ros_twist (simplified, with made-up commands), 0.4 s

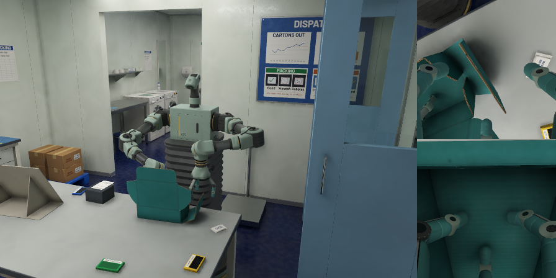R 513 -15 818, -1 1 -100, -91 41 1, 58, tips 0 -36 146, 33 19 147, -33 17 147. L 475 213 942, 0 0 -100, -11 99 0, 108, tips 0 62 147, 54 -31 147, -54 -31 147. Base. Camera 1834 710 1619, -91 -31 -26, -32 95 1

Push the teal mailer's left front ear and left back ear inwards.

right_twist: {linear: {x: 0.000, y: 0.000, z: 0.000}, angular: {x: 0.00, y: 0.00, z: 0.00}}
right_gripper: {position: 0.058}
right_thumb: {thumb_x: 0.000, thumb_y: 0.000, thumb_z: 0.000}
right_index: {index_x: 0.000, index_y: 0.000, index_z: 0.000}
right_middle: {middle_x: 0.004, middle_y: 0.001, middle_z: -0.002}
left_twist: {linear: {x: 0.009, y: -0.030, z: -0.120}, angular: {x: 0.00, y: 0.00, z: -0.04}}
left_gripper: {position: 0.109}
left_thumb: {thumb_x: 0.000, thumb_y: 0.000, thumb_z: 0.000}
left_index: {index_x: 0.000, index_y: 0.000, index_z: 0.000}
left_middle: {middle_x: 0.000, middle_y: 0.000, middle_z: 0.000}
cmd_vel: {linear: {x: 0.000, y: 0.000}, angular: {z: 0.000}}
